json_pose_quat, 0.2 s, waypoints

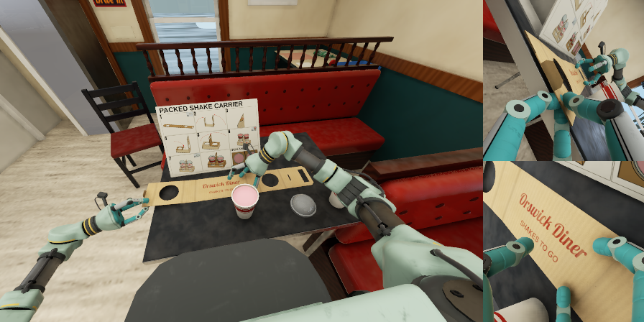R 522 -75 30, 0 64 -77, 0 -77 -64, 75, tips 0 -46 146, 39 23 146, -39 23 146. L 490 294 16, 42 -91 -4, 1 -4 100, 0, tips 0 6 146, 5 -5 145, -4 -5 145. Base. Camera 106 -13 566, 70 -12 -71, -17 -99 0
{"right": {"position": [0.522, -0.075, 0.030], "rotation": [0.342, -0.940, 0.000, 0.000], "gripper": 0.075, "thumb": [0.000, -0.046, 0.146], "index": [0.039, 0.023, 0.146], "middle": [-0.039, 0.023, 0.146]}, "left": {"position": [0.490, 0.294, 0.016], "rotation": [0.675, 0.706, 0.152, 0.155], "gripper": 0.000, "thumb": [0.000, 0.006, 0.146], "index": [0.005, -0.005, 0.145], "middle": [-0.004, -0.005, 0.145]}, "base": [0.000, 0.000, 0.000]}

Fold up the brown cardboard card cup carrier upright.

{"right": {"position": [0.522, -0.075, 0.029], "rotation": [0.342, -0.940, 0.001, 0.001], "gripper": 0.077, "thumb": [0.000, -0.045, 0.146], "index": [0.039, 0.026, 0.146], "middle": [-0.039, 0.025, 0.147]}, "left": {"position": [0.489, 0.286, 0.057], "rotation": [0.607, 0.765, 0.135, 0.169], "gripper": 0.053, "thumb": [0.000, -0.028, 0.117], "index": [-0.032, 0.018, 0.102], "middle": [0.033, 0.019, 0.101]}}
